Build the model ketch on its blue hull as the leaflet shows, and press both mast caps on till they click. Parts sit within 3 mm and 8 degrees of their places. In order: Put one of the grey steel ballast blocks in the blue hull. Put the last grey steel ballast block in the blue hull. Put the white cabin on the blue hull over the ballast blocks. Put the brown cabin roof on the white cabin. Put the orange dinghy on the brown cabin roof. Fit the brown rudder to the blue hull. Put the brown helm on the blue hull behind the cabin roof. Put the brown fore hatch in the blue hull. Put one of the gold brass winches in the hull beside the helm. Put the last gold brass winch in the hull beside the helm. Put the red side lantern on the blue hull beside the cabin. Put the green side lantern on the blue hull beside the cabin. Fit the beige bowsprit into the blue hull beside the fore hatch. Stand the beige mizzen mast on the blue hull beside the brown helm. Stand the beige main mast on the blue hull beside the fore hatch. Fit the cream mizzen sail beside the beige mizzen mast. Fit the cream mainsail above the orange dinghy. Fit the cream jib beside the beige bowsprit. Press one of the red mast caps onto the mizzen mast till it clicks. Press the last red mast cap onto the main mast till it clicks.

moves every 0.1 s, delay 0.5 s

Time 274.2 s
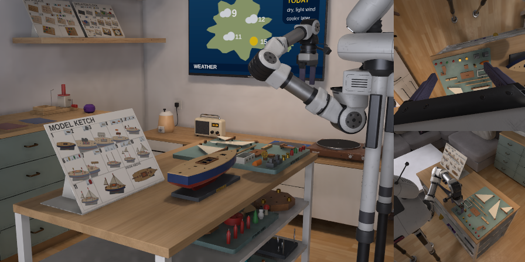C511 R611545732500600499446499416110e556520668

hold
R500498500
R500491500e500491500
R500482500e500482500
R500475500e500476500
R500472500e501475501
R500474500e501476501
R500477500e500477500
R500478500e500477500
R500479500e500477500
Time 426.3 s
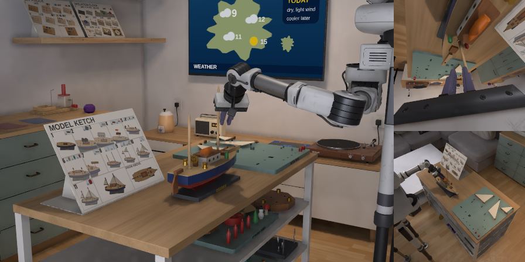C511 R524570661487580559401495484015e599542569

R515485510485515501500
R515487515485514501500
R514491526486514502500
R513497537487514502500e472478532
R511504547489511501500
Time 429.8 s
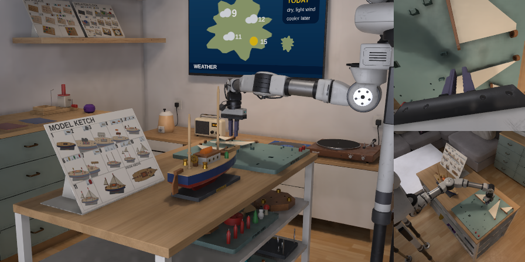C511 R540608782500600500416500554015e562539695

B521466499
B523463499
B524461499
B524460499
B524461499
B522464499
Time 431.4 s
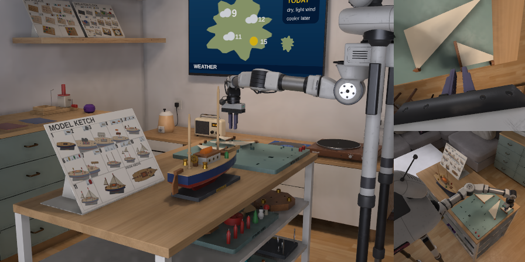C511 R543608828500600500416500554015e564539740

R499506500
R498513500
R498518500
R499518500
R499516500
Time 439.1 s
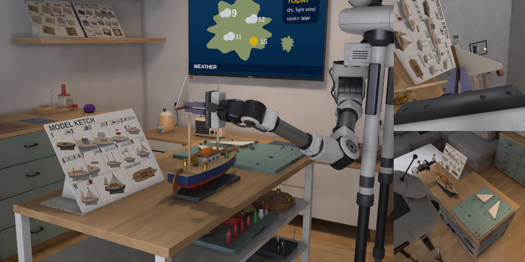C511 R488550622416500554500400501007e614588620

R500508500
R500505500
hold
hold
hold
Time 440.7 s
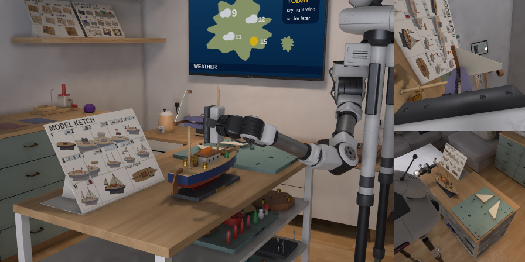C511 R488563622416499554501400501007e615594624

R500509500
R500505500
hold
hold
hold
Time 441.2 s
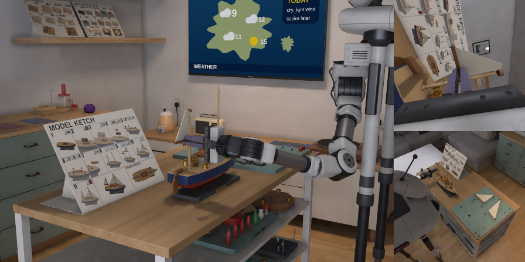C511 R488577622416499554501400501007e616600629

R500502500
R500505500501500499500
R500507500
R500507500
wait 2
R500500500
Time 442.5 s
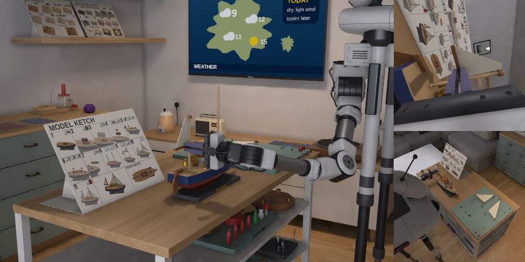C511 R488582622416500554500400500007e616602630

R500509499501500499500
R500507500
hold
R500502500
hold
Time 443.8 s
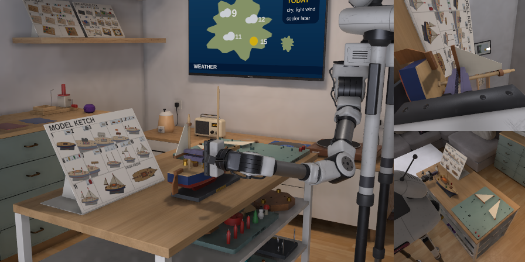C511 R487588622416499554500400498007e616604632

hold
Re496505507
Re492509512
R500501501e490510514
Re491508513
R505501497
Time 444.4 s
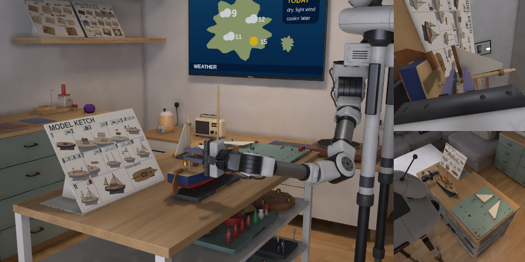C511 R487588622416499554500400498015e616604632

R514501492e505506504
R525497493498499497500e515508502
R533492504496500494500
R535488519494500491500
R533485532493501488500
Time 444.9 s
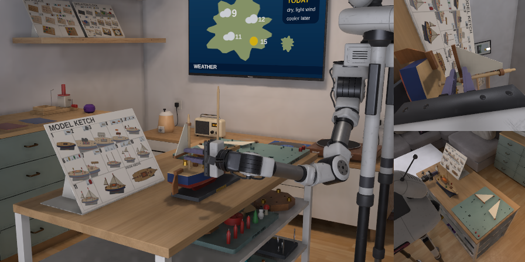C511 R487588622416499554500400498015e612607637

R531483540492501486500e517509504
R531482542491501486500e509507506
R531482543491501486500e503505505
R531481542491501486500e499500500
R531482542491501486500e496496495
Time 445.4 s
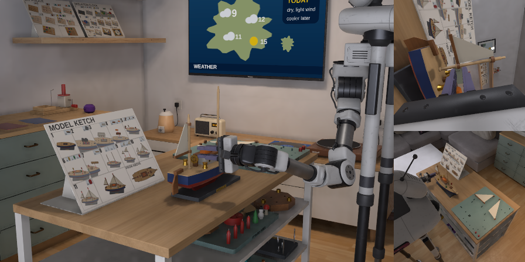C511 R500585623415508553493400503015e621612639

R531481542491501486500e493491491
R530482544491501485500
R529484545491501485500
R524491549491501485500
R517498552491501486500e486469474
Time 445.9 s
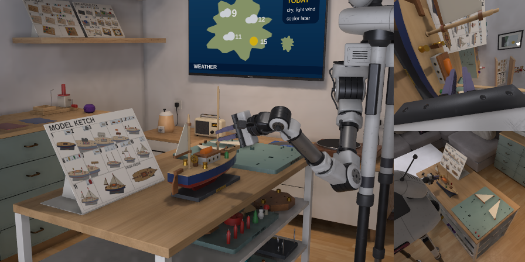C511 R517576644421536550469407518015e625615641

R508506554492501487500e486461470
R502513553493500488500e479463477
R497518554493501488500e470464484
R495520554493501489500e463464492
R495520552493500489500e459460496
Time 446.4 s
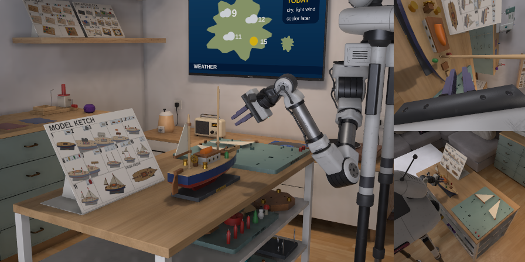C511 R532569666433562542448421533015e620608634

R495520552493500489500e453465507
R495519552493501489500e451463512
R495519553494501490500e450464521
R496519552494500490500
R496519553494500489500e452472535
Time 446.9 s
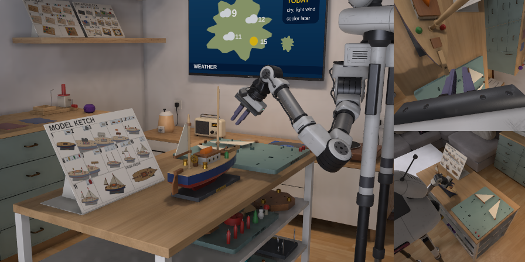C511 R533576694449580532433440543015e608589624

R496519553493501489500e455472538
R496519551493500490500e459478545
R496519551494500490500
R496519552494500489500
R496519552493501489500
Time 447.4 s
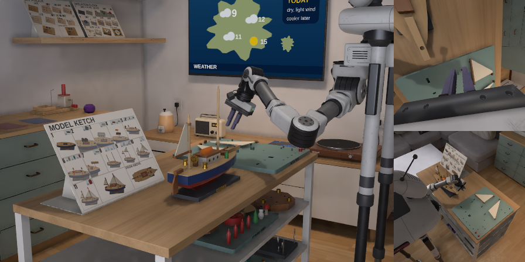C511 R531586720466591521423460549015e583572632

R497519552493501489500e476482556
R497522545494500491500e482483551
R497525536496500493500e490497541
R499529523498500495500
R499529510
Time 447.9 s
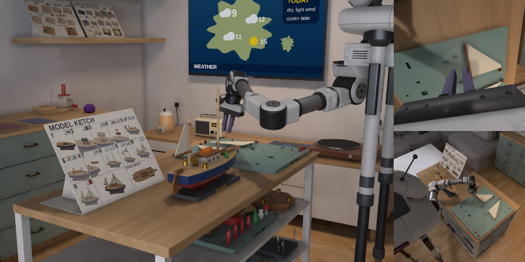C511 R529596747484598510417482553015e562562657

R499521501
hold
R500501500
hold
R500500500
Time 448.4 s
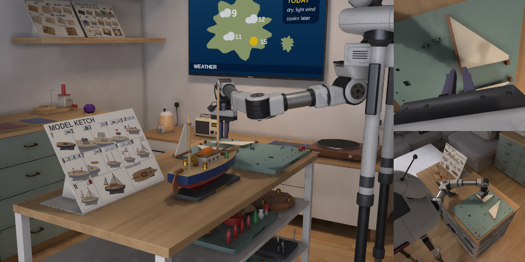C511 R528609767500600500416500554015e554559681

R501504500
R503511501
R503515501
R502515500
R501510500
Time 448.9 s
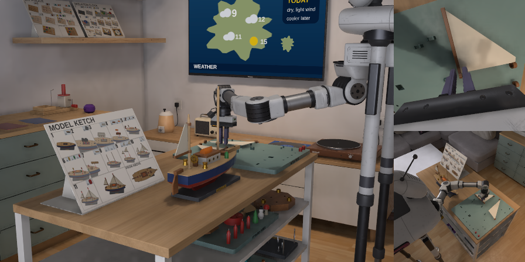C511 R528614768500600500416500554015e554562682

R500505500
hold
hold
hold
hold
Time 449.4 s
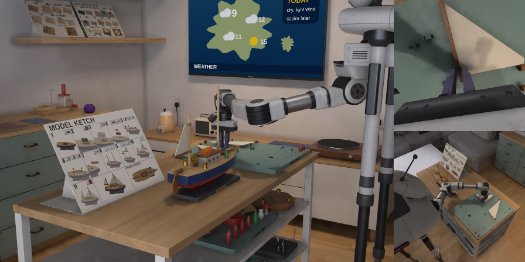C511 R529620768500600500416500554015e555564681

hold
R500501500500500500485
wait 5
R500499500
R500492500
R500482499
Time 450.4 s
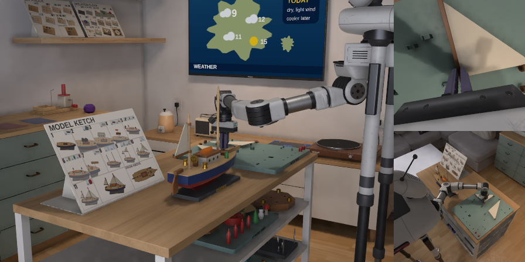C511 R529620768500600500416500554007e555565681

R500468498500500501500
R499457495501500503500
R497451485504500507500
R495451475507500510500
R493455466509500514500
R492458462510500516500e517494448
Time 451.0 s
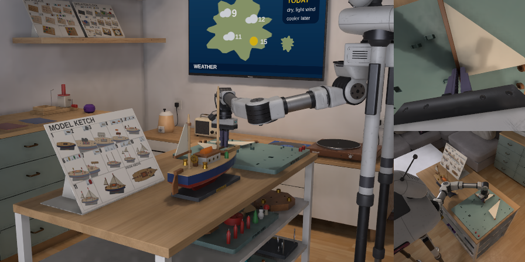C511 R529615768500600500416500554007e555563681

R492460460510500517500
R492460460510500517500
R492460460511500517500
R492460459511500517500
R493460459511500516500
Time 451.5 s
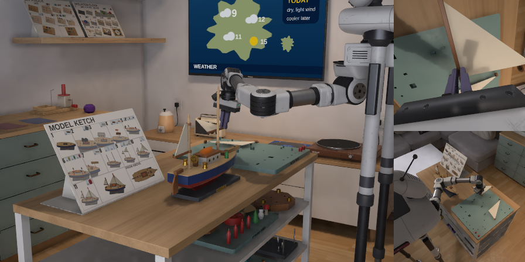C511 R527592757482598510418480553007e556553667

R493460459510500517500
R493459459510500517500
R493459459510500517500
R494458459511500517500
R494458459511500517500
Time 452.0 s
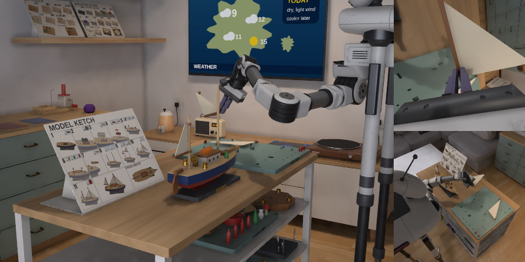C511 R523571736455584529429446546007e570554640

R494459458511499517500
R494460457511500517500
R494462455511500517500
R494465452510500517500
R495472449510500516500
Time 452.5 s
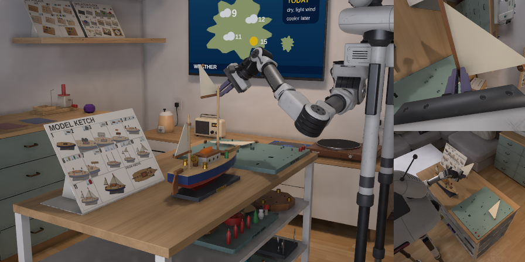C511 R519549715433560543450420533007e590562623

R495479446510500516500e529534504
R494489444509500514500
R495498445508499513500
R496508454507500510500
R497514465505500507500
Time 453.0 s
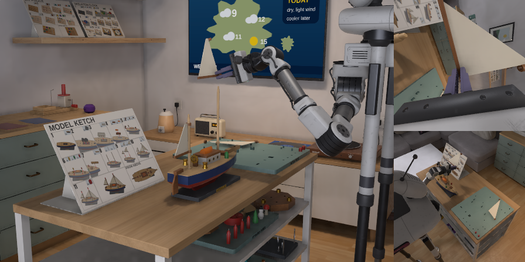C511 R516530692419529551476404516007e607576617

R498513481502500504500
R499509494
R499505500
hold
hold
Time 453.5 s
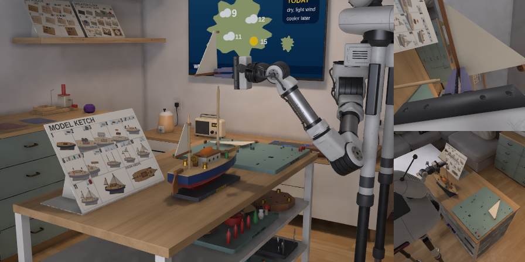C511 R514527666416502554498400501007e619594622

hold
R501506501
R502512502
R501515501501500501500
R501513501
R500511501
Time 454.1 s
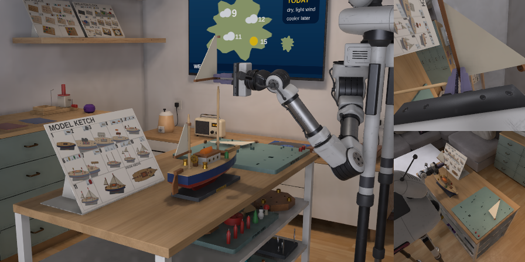C511 R513530663416500554500400500007e622599625

R500509500
R500506500
hold
hold
hold
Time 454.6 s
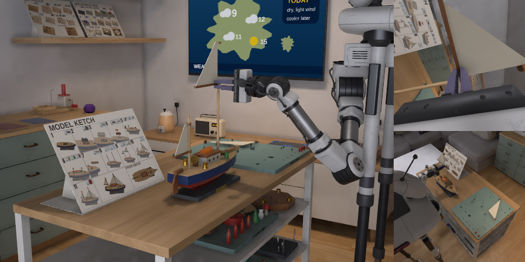C511 R514536663416499554501400499007e623604629

hold
Re494504506
Re489508512
R500502500e489510514
R500504499e495507510
R500507499
R500509499499500500500
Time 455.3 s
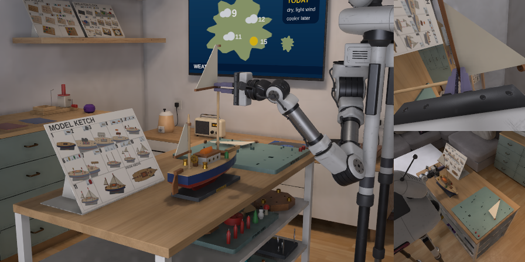C511 R514538663416499554501400500007e624605630

R500515500
R500526500
R500536501
R500542501500501500500
R500544500
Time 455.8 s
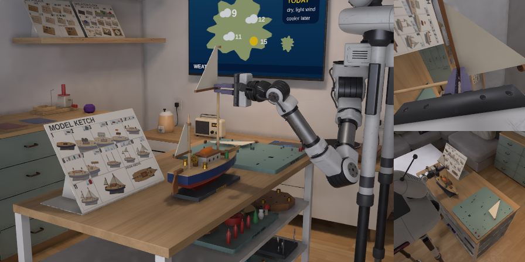C511 R514539663416499554501400500007e621609635

R500544500
R500540501
R500530501
R500520500
R500513499
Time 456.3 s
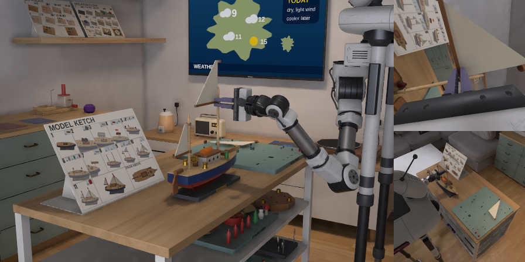C511 R514553663416499554502400500007e625618645

R500509500
R500505500
hold
hold
hold
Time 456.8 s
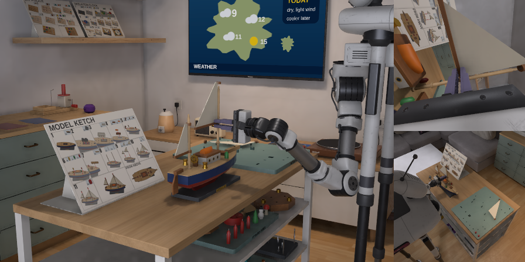C511 R513571663416499554502400500007e630626658

hold
R500501500
R500503499501499500500
R500505499
R500505500
R500504500
hold
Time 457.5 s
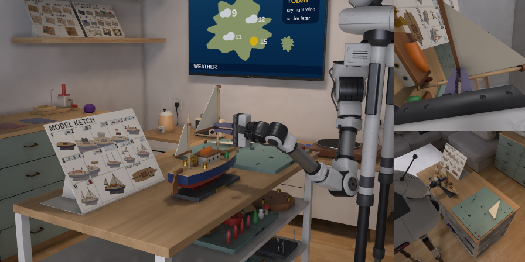C511 R513573663416499554502400500007e630627660

hold
hold
R499508500
R499517501500501501500
R499521501
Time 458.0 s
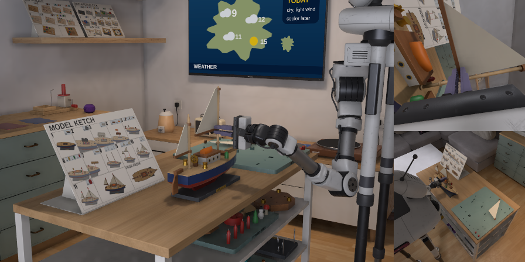C511 R513575663415498553502400500007e631628662

R500518500e505504508
R500516499501500498500
R499514499502500498500
R499511500
R500508500501500499500
R500505500
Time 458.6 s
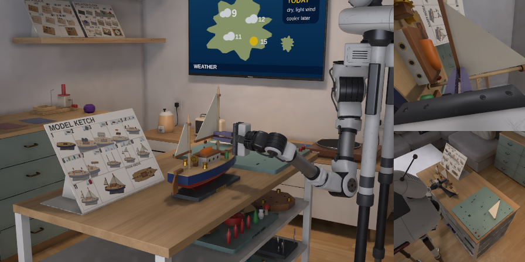C511 R513581663416497554503400499007e631629666

hold
hold
R500501500500500500510
R500501500500500500508
hold
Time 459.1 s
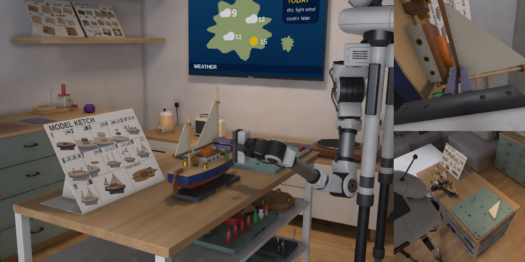C511 R513587663416498554500400497007e633631669

hold
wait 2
R505500497
R513500492
R523498492499501497500
R531495499498503493500
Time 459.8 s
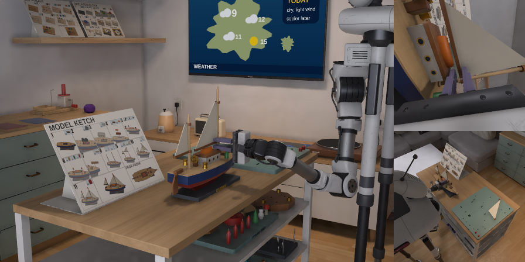C511 R513587663416498554500400497015e633631669

R533491511496504488500
R530488523495505484500
R528487529495506482500
R527487531495507482500
R525487533495507482500e498488467
R523488535495506482500e495485462
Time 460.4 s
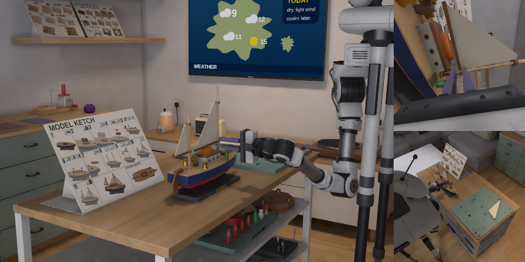C511 R521587660417502555496400498015e635632672

R518492539495506482500e489482462
R510496546495506482500e481480464
R501501551496506483500
R493507553496505485500
R487510554497505487500
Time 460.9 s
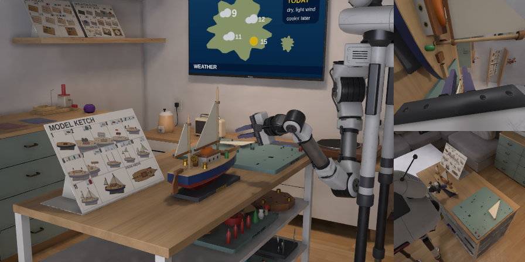C511 R536580674428531561467406509015e635629663

R484511554497504488500
R483512553497504488500
R483512553497504488500
R483512553497504488500
R483511553497504489500
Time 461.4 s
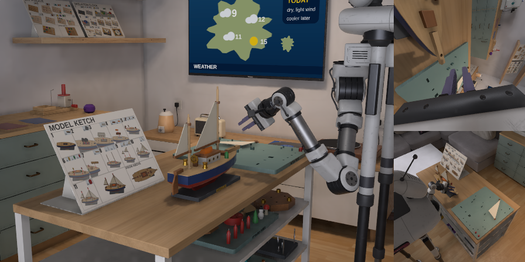C511 R540580698447557564442422521015e624619647

R484511553497504489500
R484511553497503488500
R484512553497503488500
R484512553497504488500
R484511553498504488500
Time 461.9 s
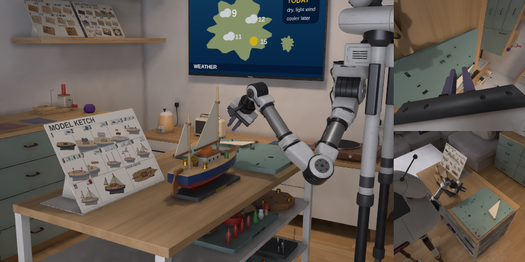C511 R532586725466570563428438531015e600608646

R484511553498504488500
R484511553497504488500
R484511552497504488500
R484511552498504488500
R484511552498503488500
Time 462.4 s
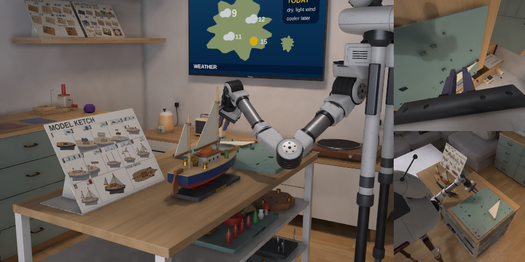C511 R525592753487579559419457540015e578596658

R484511552497503488500
R483511552497504488500
R485514548498504489500
R488521540498503491500
R492527526499501495500
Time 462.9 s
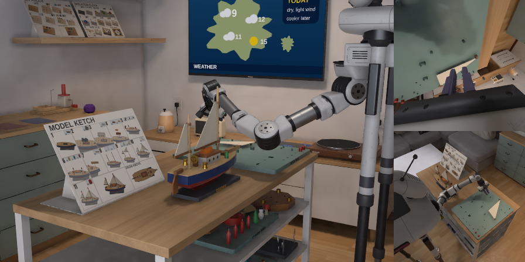C511 R517598780509583554415478548015e562584681

R496529511500500498500
R498524501
hold
R499504499
hold
